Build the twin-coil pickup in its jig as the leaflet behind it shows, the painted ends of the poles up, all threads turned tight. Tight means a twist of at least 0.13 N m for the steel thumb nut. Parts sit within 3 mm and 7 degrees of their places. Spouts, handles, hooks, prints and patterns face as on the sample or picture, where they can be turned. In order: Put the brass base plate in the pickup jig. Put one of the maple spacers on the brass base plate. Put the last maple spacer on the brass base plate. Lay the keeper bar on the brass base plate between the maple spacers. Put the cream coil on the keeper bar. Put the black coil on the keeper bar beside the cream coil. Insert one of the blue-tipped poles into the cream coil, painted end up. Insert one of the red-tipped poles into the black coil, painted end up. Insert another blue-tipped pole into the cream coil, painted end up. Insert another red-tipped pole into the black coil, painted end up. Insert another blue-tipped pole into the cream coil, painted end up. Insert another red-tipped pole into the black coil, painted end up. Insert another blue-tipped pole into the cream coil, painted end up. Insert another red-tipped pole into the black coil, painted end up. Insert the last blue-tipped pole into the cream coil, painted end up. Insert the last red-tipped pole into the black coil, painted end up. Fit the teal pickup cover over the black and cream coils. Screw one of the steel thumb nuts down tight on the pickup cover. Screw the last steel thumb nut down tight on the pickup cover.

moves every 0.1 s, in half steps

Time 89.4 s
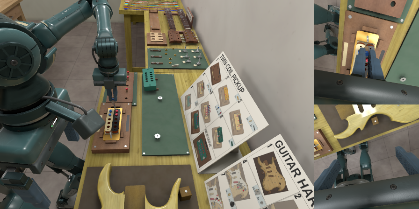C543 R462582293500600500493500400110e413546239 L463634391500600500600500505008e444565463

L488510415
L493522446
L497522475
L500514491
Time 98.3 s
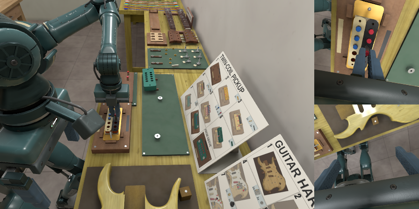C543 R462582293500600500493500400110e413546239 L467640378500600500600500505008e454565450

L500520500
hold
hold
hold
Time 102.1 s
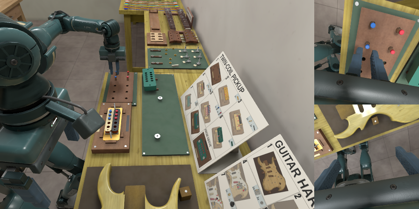C543 R462582294500600501493501400110e413546239 L456644452500600499600500505018e390599487

Le499502498
hold
hold
L502510499501500502500
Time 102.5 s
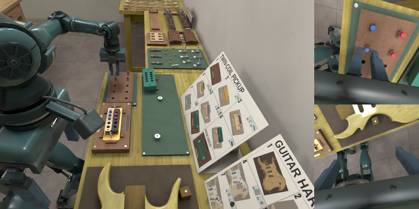C543 R462582293500600500493500400110e413546239 L456645452500600499600500505018e389599487

L503522501
L501522502
L500514500
L500508500e498492501
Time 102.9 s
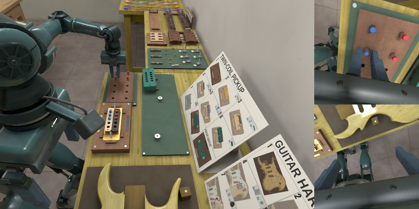C543 R462582293500600500493500400110e413546239 L456649453499600500600501505018e390599487

hold
hold
hold
L500498500500500500483
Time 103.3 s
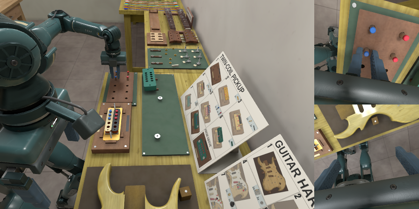C543 R462582293500600500493500400110e413545239 L456649452499600500600501505018e390598487

hold
hold
hold
L500498500
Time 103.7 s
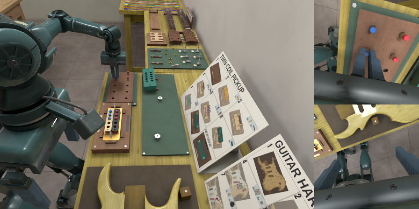C543 R462582293500600500493500400110e413545239 L456649452499600500600501505008e390598487

L499480498
L501458493
L504438470
L504434441
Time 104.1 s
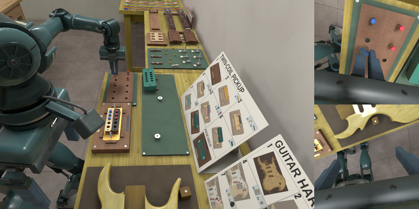C543 R462582293500600500493500400110e413545239 L456642450500600500600500505008e392596488

L507450413
L508472397
L507490391
L509498390499500498500
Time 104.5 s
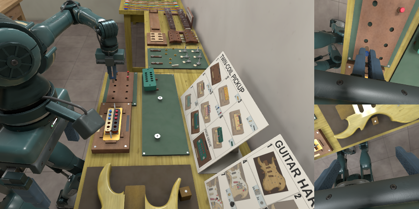C543 R462582293500600500493500400110e413545239 L458634427499600500600501505008e408586486

L509502390e600436463
L508500388
L508500388
L508500388
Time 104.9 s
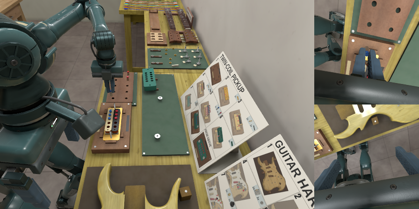C543 R462582293500600500493500400110e413546239 L459635404500600501600500505008e430573476

L510500388
L510500388e591458406
L508502388
L508504397
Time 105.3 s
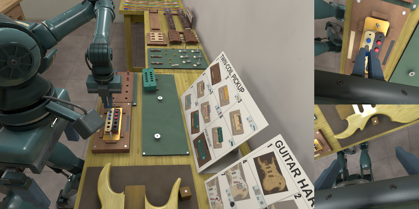C543 R462582293500600500493500400110e413545239 L460635384499600500600501505008e449565457

L507512424
L505520458
L503516483
L502506495499500498500
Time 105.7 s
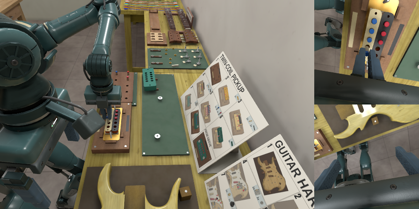C543 R462582293500600500493500400110e413545239 L461638373499600500600501505008e456565447

hold
hold
L501504502
L502508504
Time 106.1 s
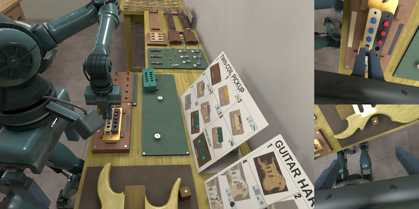C543 R462582293500600500493500400110e413545239 L461638373500600500600500505008e457565447

L499510503500498500500
L498512501
L500518500
L500524500
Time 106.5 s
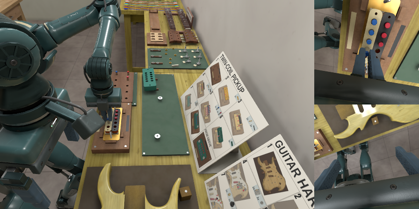C543 R462582293500600500493500400110e413545239 L461641373500600499600500506008e457566447

hold
L498512501
hold
hold
L500522500
